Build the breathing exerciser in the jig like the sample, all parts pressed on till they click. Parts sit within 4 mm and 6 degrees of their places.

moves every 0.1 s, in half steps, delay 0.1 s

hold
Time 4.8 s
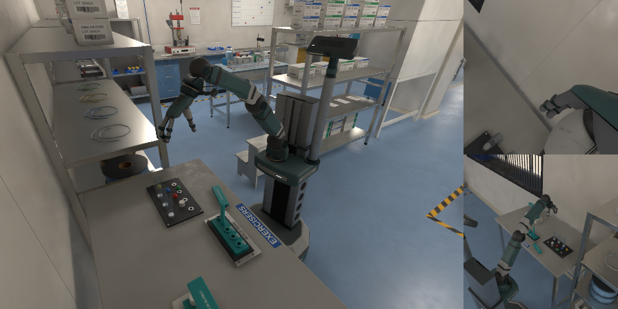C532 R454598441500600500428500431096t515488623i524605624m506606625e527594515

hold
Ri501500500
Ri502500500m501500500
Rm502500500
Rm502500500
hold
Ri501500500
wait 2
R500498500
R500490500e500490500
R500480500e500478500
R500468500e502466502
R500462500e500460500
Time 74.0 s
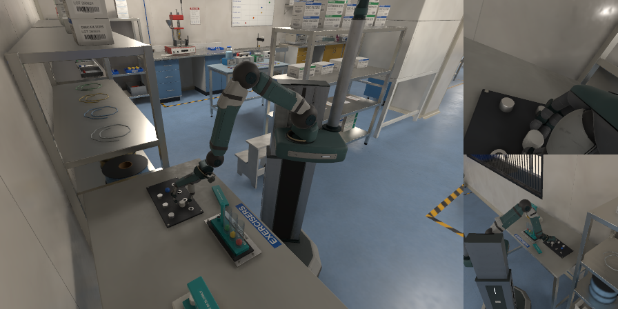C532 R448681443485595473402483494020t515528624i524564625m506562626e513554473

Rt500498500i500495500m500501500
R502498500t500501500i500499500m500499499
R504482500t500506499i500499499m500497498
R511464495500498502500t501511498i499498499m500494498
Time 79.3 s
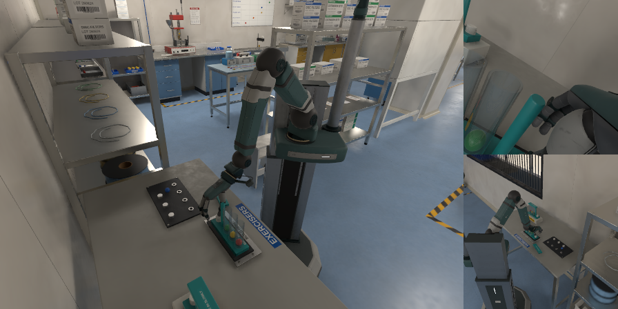C532 R483668415493596475411482457039t514517626i524572625m507571625e534538462

R502470520498502504500t501505498
R505488544499504510500t501505498
R510502569500504516500t501499499i500503500m500503500
R514514589506506513500t501491500i500509500m500510500
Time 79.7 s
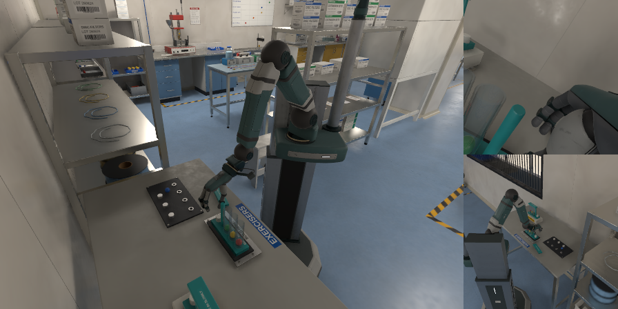C532 R484663421487596474412477459035t515522625i524572625m507571625e535536466

R513522597513508507500m500509500
R509524598520508496500t500494500
R506524592523508487500
R505524582524508481500
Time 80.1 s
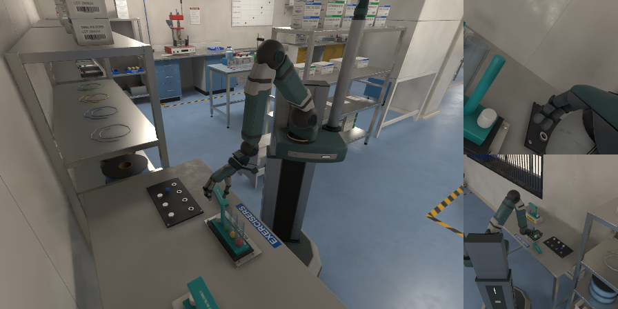C532 R486667441484597484410479461052t515513625i524580625m507581625e532535472

R504524572522506477500
R502526558518506480500
R501528544510506485500
R499520526505504491500
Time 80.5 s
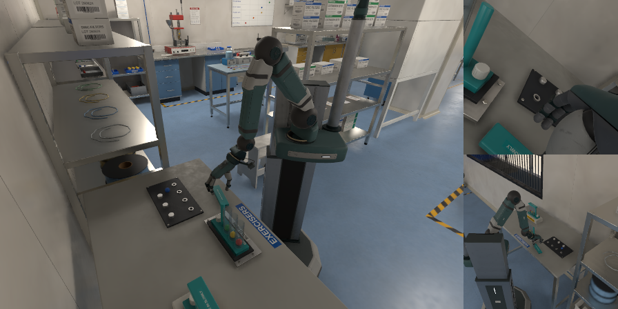C532 R488672455498600498407497464053t515513625i524580625m507581625e530535477

R499508512
hold
hold
hold
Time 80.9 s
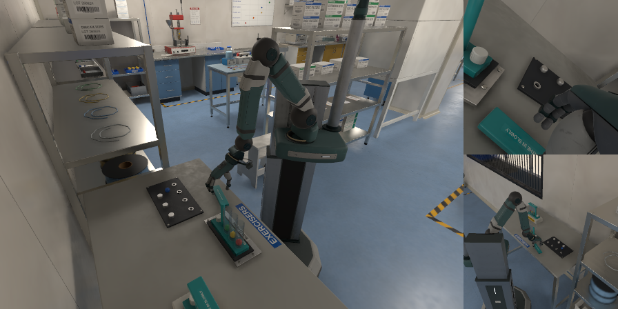C532 R488674458500600499406500465053t515513625i524580625m507581625e529535478

hold
hold
R500500502
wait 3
R500516500500498500500
R498532500
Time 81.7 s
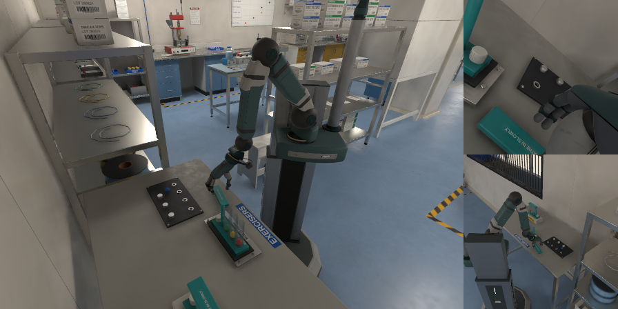C532 R488675458500600500406500465053t515513625i524580625m507581625e528536477

R498540500
R498534500500500500500t500507500i500495500m500495500
R500520500
R502508500t500507500i500495500m500495500
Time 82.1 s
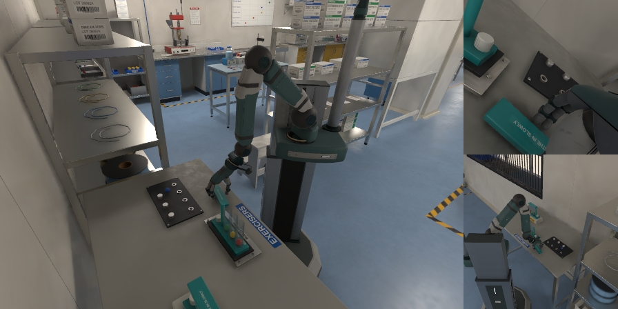C532 R487682458500600500407500465044t515518625i524577625m507577625e522542475

Rt500505500i500495500m500495500
R500502500t500504500i500495500m500495500
Rt500504500i500495500m500495500
Rt500500499i500498500m500494500
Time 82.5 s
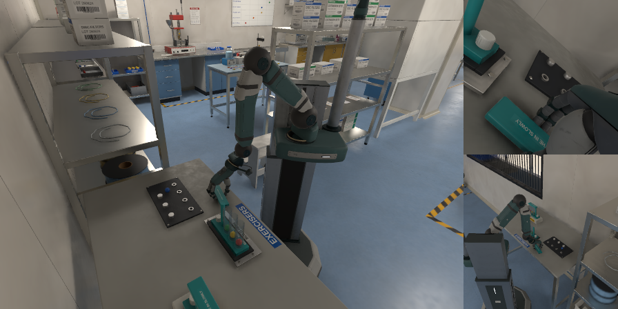C532 R488682458500600500407500465036t515521625i524572625m507572626e522542475

R500500500500502500500t500503499m500499499
R500500502494510499500
R500500502487518495500
R500500504483524496500
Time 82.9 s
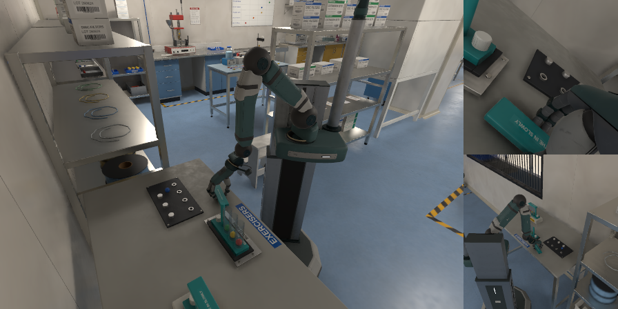C532 R488682458501600496404500471036t515521624i524572626m507572625e522542475

R498500504481528496500
R498500504479530496500
R500500504479530496500
R503500506478528498500
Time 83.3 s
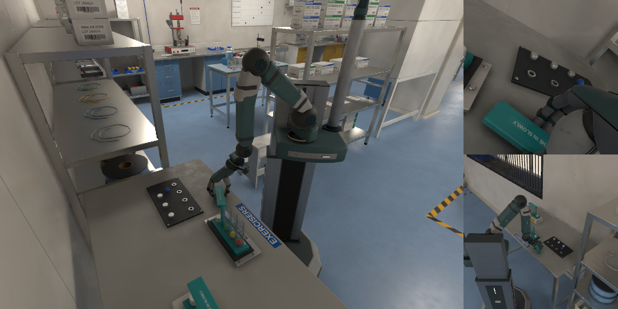C532 R488682458502598481400500491036t515521624i524572626m507572625e520543476

R503502506478528500500
R500502504480526500500
R500502502482520500500t500502500
R500500502492510501500t500501500i500499500m500499500
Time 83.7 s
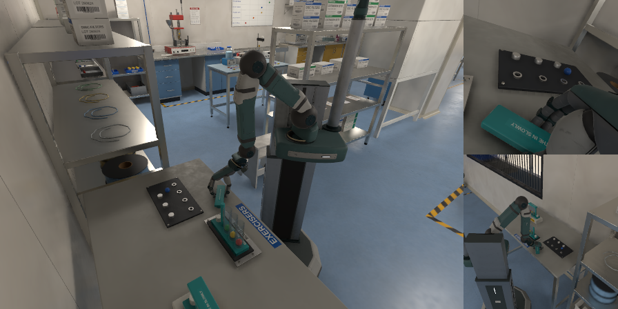C532 R488682458497594467400500510036t515521624i524572626m507572625e518546476

R500500502500500500500t500499500i500501500m500501500
R500500500504496500500t500497500i500504500m500504500
R500500498504494500500t500502500i499498500m499500500
R500500498504494500500t500504500m499498500
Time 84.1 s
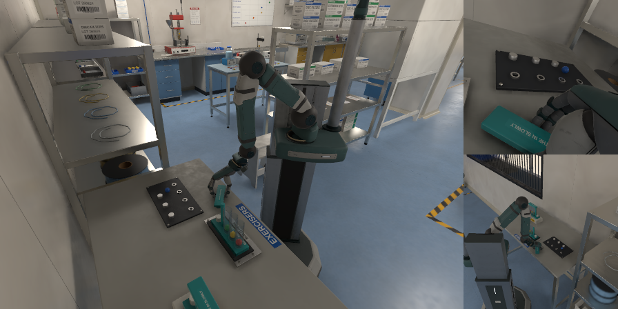C532 R488683458497595468400500508039t515520624i524574626m507574625e518546476

R500498498504494500500m500497500
Rt500501500i500499500m500496501
R500500500t500502499i500498499m501500500
R500500500500500500500t500504499i500497499
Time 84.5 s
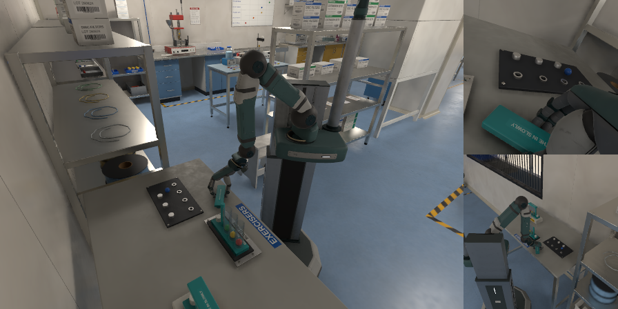C532 R488682458498595470400500506036t515521625i524571626m506572626e519545476

Rm500500499
R500496500t501505500
R500480500504496500500t502511498i499495499m499496499
R500460498508490497500t502517496i499491498m499493498
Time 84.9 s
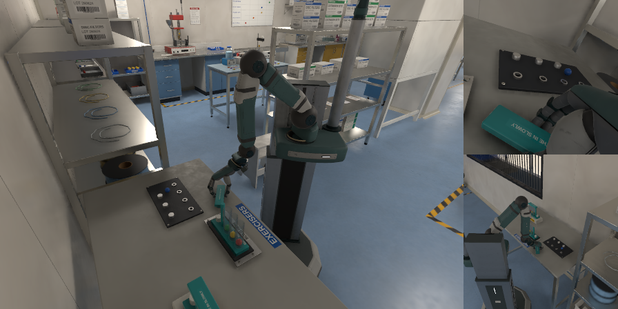C532 R488681458499596470400500505034t515522624i524571625m506572625e520543477

R503444488518476496500t502519495i499490498m500491497
R508440479527462491500i499489498
R509446473533454490500
R509452471533450490500
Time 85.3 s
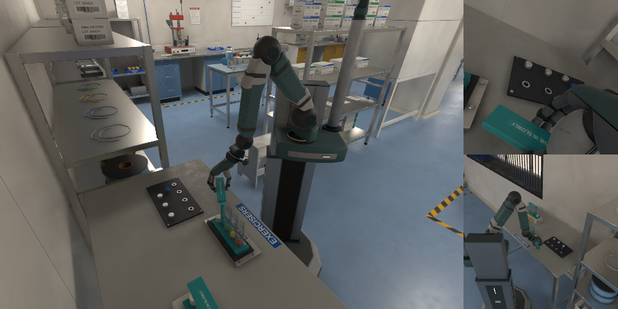C532 R489670456508599488402506482033t515523624i524571625m507571625e534531479

R511458469531448489500m499492498
R510462467529446489500
R510466465529446489500
R510468465527444489500
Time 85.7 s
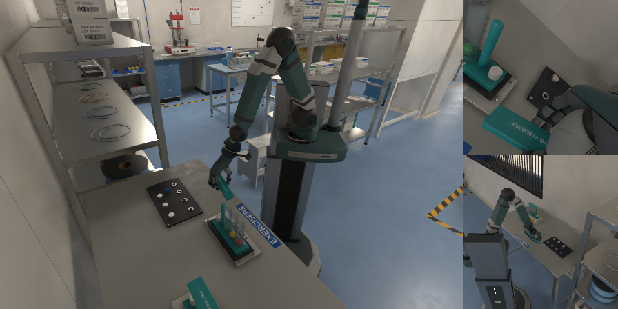C532 R491661450515598515417521449033t515523624i524571626m506571625e543526479

R510472467525444489500
R512474466523444489500
R512476466523444489500
R512476466521444488500
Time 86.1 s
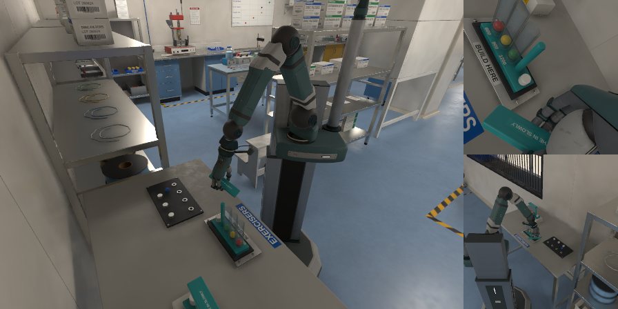C532 R493655445511592538446538425033t515523624i524571626m506571625e546526476

R510478467521444488500
R511478469519444488500
R513480468519444488500
R513480468517444486500
